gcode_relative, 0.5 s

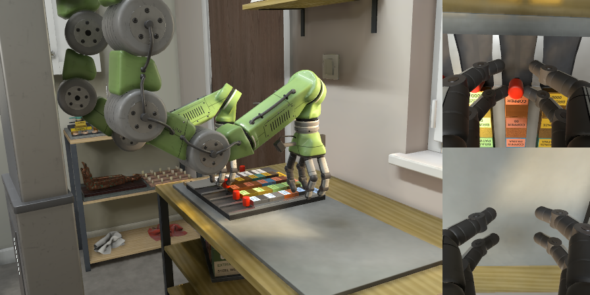R 495 -200 123, 0 0 -100, 8 100 0, 46, tips 19 -31 147, 18 31 147, -18 31 147, -18 -31 147. L 429 129 77, -12 1 -99, 9 100 0, 28, tips 18 22 146, 18 -22 147, -18 -16 146, -18 16 146. Base. Camera -228 -1062 498, 47 85 -23, 87 -49 -4

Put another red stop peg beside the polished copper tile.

T1 G91 G1 X0.0 Y0.0 Z0.0 A0.0 B0.0 C0.0 S45.9
T2 G91 G1 X2.6 Y2.3 Z-11.7 A0.0 B0.0 C0.0 S28.3
